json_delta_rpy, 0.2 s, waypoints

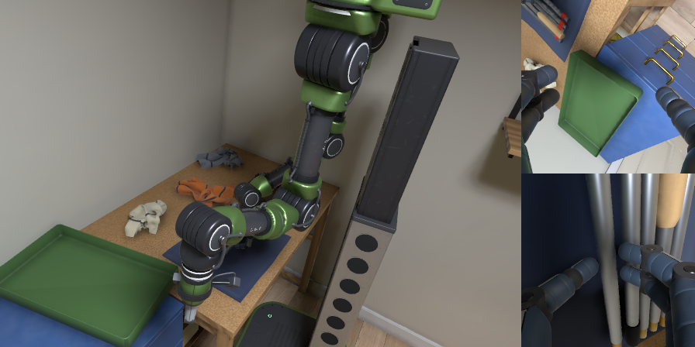R 313 51 25, 42 -6 -91, 90 -12 42, 19, tips 0 -18 145, 12 18 146, -12 18 147. L 217 504 303, 25 -44 -86, -29 81 -50, 89, tips 0 53 146, 12 -53 147, -12 -53 147. Base. Camera -34 956 939, 25 -81 -52, -92 -37 13

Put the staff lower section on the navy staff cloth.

{"right": {"position": {"x": -0.5, "y": 0.3, "z": 0.5}, "grip": 0.19, "thumb": {"thumb_x": 0.0, "thumb_y": -4.2, "thumb_z": 0.8}, "index": {"index_x": 0.0, "index_y": 1.9, "index_z": 0.0}, "middle": {"middle_x": 0.0, "middle_y": 1.2, "middle_z": 0.4}}, "left": {"position": {"x": 0.0, "y": 0.1, "z": -0.1}, "rotation": {"roll": 0.1, "pitch": 0.0, "yaw": 0.0}, "thumb": {"thumb_x": 0.0, "thumb_y": 0.3, "thumb_z": 0.0}, "index": {"index_x": 0.0, "index_y": -0.4, "index_z": 0.0}, "middle": {"middle_x": 0.0, "middle_y": -0.4, "middle_z": 0.0}}, "base": {"forward": 0.2, "left": 0.1, "turn_left": 0.0}}
